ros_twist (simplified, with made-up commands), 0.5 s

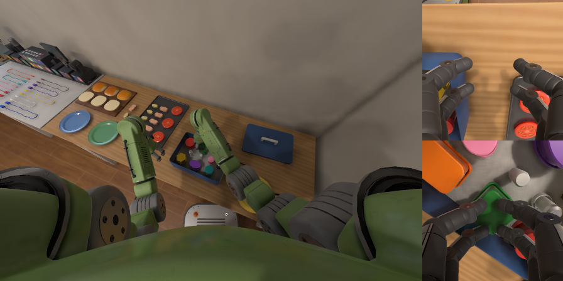R 479 44 90, 0 0 -100, -39 92 0, 10, tips 19 -13 146, 18 12 145, -18 12 145, -18 -12 145. L 407 303 125, 0 0 -100, 40 92 0, 48, tips 19 32 147, 18 -32 147, -18 -32 147, -18 32 146. Base. Head 0 60. Camera 99 1 818, 49 0 -87, 0 -100 0

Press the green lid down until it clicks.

right_twist: {linear: {x: -0.003, y: -0.001, z: -0.035}, angular: {x: 0.00, y: 0.00, z: 0.00}}
right_gripper: {position: 0.017}
right_thumb: {thumb_x: -0.002, thumb_y: -0.006, thumb_z: 0.003}
right_index: {index_x: 0.000, index_y: 0.010, index_z: 0.004}
right_middle: {middle_x: 0.000, middle_y: 0.010, middle_z: 0.004}
right_ring: {ring_x: 0.000, ring_y: -0.009, ring_z: 0.005}
left_twist: {linear: {x: -0.003, y: -0.001, z: 0.002}, angular: {x: 0.00, y: 0.00, z: 0.00}}
left_gripper: {position: 0.048}
left_thumb: {thumb_x: 0.000, thumb_y: 0.000, thumb_z: 0.000}
left_index: {index_x: 0.000, index_y: 0.000, index_z: 0.000}
left_middle: {middle_x: 0.000, middle_y: 0.000, middle_z: 0.000}
left_ring: {ring_x: 0.000, ring_y: 0.000, ring_z: 0.000}
cmd_vel: {linear: {x: 0.000, y: 0.000}, angular: {z: 0.000}}
head: {pan: 0.00, tilt: 0.00}
